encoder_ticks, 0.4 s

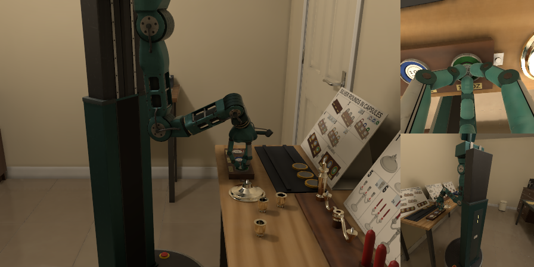R joints -22 -3 121 37 -98 124, 325 170 44, 0 0 -100, -1 -100 0, 9, tips 0 -11 152, 12 7 153, -12 7 153. Torso joints 672. Base. Camera 968 -994 602, -55 77 -32, 81 58 0
1796,2011,3425,2467,932,3463,9,0,-11,152,12,7,153,-12,7,153,672,0,0,2048

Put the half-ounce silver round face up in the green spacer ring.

1796,2011,3426,2467,932,3463,14,0,-15,152,13,7,152,-13,7,152,672,0,0,2048
